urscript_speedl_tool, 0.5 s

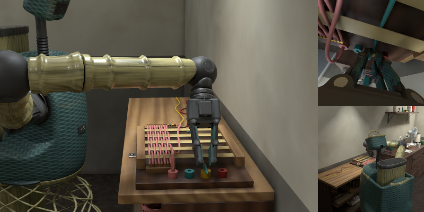R 114 371 904, 1 80 -59, 100 0 2, 18. Base. Camera 432, 0 26 97, 100 0 0

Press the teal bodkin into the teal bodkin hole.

speedl(in_tool([-0.001, 0.000, 0.008, -0.01, -0.23, 0.01]), a=5)
rq_move(213)
set_base([0.000, 0.000, 0.000])
